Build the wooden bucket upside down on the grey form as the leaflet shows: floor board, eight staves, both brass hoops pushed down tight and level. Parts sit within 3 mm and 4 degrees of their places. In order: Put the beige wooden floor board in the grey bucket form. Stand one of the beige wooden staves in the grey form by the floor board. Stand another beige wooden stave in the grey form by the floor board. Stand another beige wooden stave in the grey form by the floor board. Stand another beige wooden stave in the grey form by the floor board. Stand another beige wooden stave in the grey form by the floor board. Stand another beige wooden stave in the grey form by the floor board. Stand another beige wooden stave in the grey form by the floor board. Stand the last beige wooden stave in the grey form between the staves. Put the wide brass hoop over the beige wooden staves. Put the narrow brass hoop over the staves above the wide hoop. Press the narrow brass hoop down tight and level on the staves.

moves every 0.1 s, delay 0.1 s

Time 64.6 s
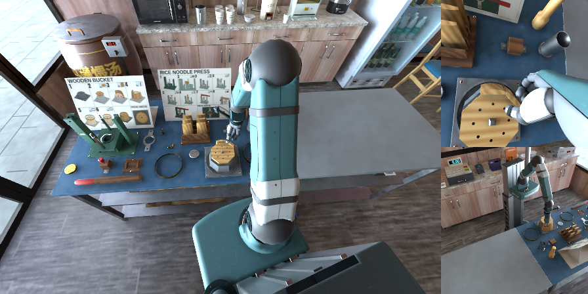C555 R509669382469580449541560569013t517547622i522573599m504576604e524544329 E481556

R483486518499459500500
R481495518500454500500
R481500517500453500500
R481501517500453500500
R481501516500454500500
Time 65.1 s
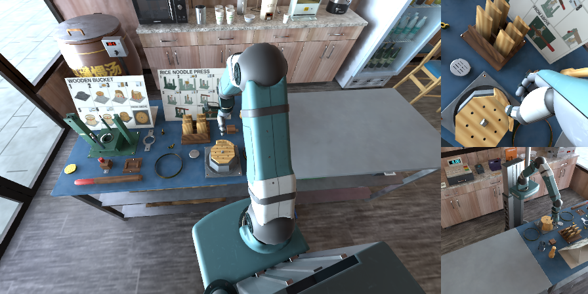C555 R501666390515580442480560577013t517547622i522573599m504576604e518549334 E481556

R482500514500454500500
R482500514500453500500
R482501514500453500500
R482501514500453500500
R483500513500453500500
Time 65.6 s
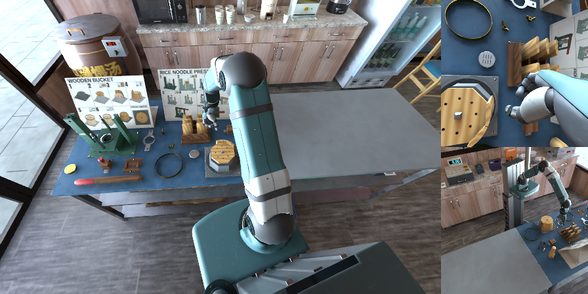C555 R493666399554580473429560536013t517547622i522573599m504576604e510555338 E481556

R484500513500453500500
R485501513500453500500
R485500514500454500500
R486500514500453500500
R487500514501453500500
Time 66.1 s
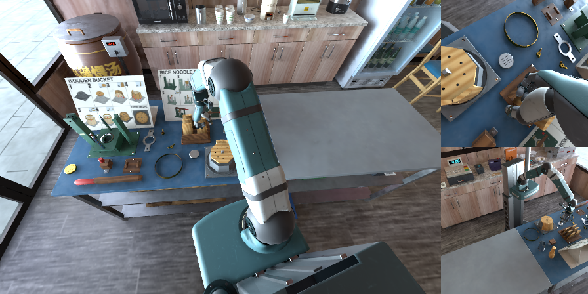C555 R485666408556580522426560470013t517547622i522573599m504576604e505559339 E481556

R487501514500453500500
R487501515500453500500
R487500517500453500500
R487500517500453500500
R488503517500455500500
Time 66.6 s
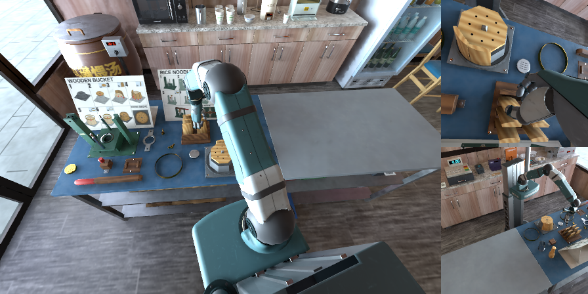C555 R477666417520580556474560424013t517547622i522573599m504576604e502563341 E481556

R490514515500463500500
R493524511500474500500
R496519505501486500500
hold
R500500499
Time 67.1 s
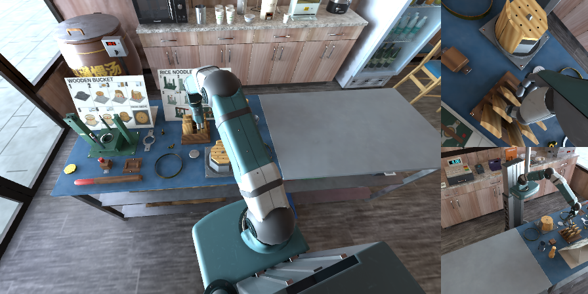C555 R473674422495580560506560420013t517547622i522573599m504576604e501568344 E481556

hold
R500502501
R500509500500500500500
R500516500
R499519500
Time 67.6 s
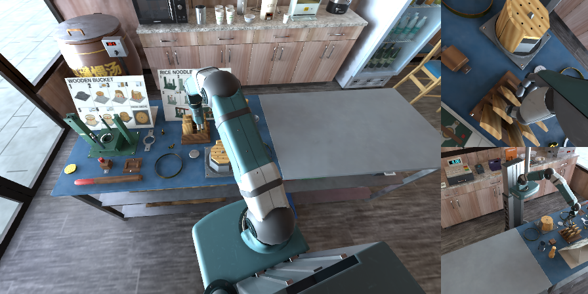C555 R473677422495580560506560420013t517547622i522573599m504576604e500570345 E481556

R499517500
R500510499
hold
hold
R500500500t501510496
Rt502511495
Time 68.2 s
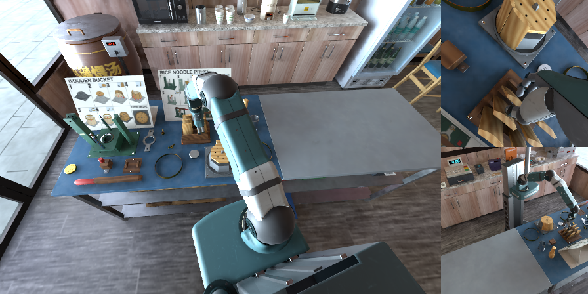C555 R472682422495580560506560420012t517547622i522573599m504576604e499573347 E481556

Rt502511495
Rt502510494
Rt501510494
Rt501510494
Rt501510493
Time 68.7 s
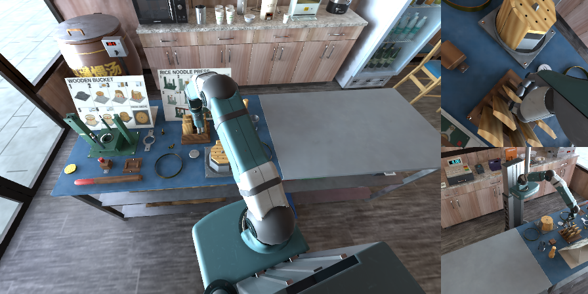C555 R472682422495580560506560420004t519557617i522574599m504577604e499573347 E481556

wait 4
R501501501
hold
hold
hold
R500488493
